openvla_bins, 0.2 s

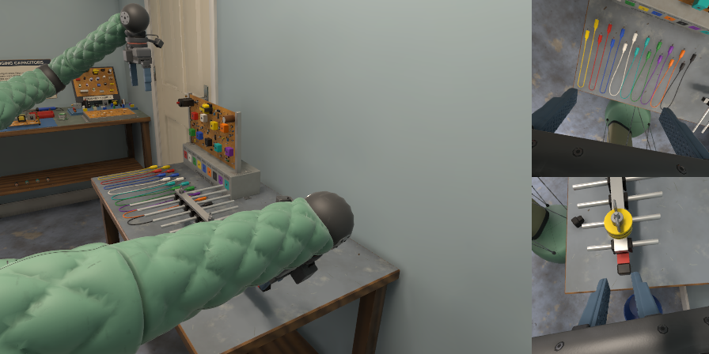R 11 192 725, -37 61 70, 76 -23 61, 30. L -423 -313 1293, -3 92 38, 61 32 -72, 110. Camera 577, 3 -93 -38

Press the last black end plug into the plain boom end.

123 113 110 117 92 100 69 128 128 128 128 128 128 255
